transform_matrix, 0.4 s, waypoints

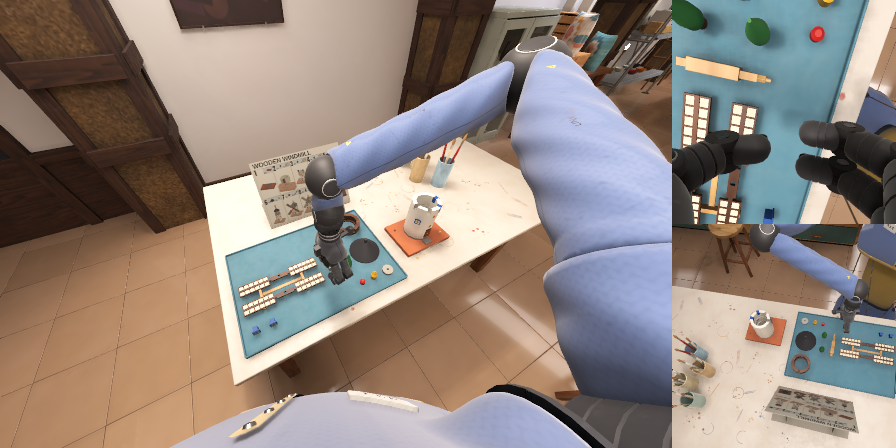R 521 -9 147, 0 -1 -100, -84 -54 1, 21, tips 0 -22 159, 15 21 160, -15 21 160. Base. Head -3 47. Camera 136 -8 784, 68 -3 -74, -5 -100 0
matrix: 0.540 -0.841 -0.005 0.521 -0.841 -0.540 -0.008 -0.009 0.004 0.008 -1.000 0.147; gripper: 0.021; thumb: 0.000 -0.022 0.159; index: 0.015 0.021 0.160; middle: -0.015 0.021 0.160
base: 0.000 0.000 0.000
head: -0.048 0.821

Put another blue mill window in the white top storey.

matrix: 0.451 -0.893 0.001 0.454 -0.893 -0.451 0.001 0.112 -0.001 -0.001 -1.000 0.101
head: -0.045 0.821
